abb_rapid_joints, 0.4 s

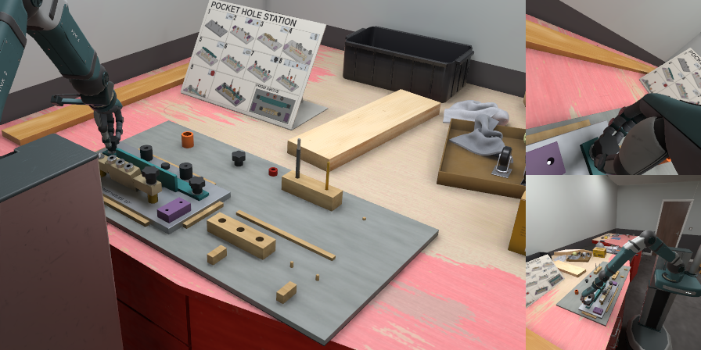R joints 59 47 92 3 0, 406 -552 74, 1 -2 -100, 51 -86 2, 25, tips 16 27 124, 23 67 125, 6 67 125. Torso joints 753. Base. Camera -736 309 779, 53 -68 -50, -78 -62 1
MoveAbsJ [59.2,46.6,92.3,3.0,0.1], vmax, fine, tool0;
g_MoveTo 25.0;
Set_thumb [15.5,27.2,124.3];
Set_index [23.4,67.1,125.4];
Set_middle [6.2,67.3,125.1];
Set_torso [752.6];
Set_base [0.0,0.0,0.0];

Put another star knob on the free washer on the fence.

MoveAbsJ [59.2,46.6,92.5,2.7,0.1], vmax, fine, tool0;
g_MoveTo 31.9;
Set_thumb [15.4,22.4,124.4];
Set_index [23.8,71.5,125.4];
Set_middle [6.2,71.7,125.5];
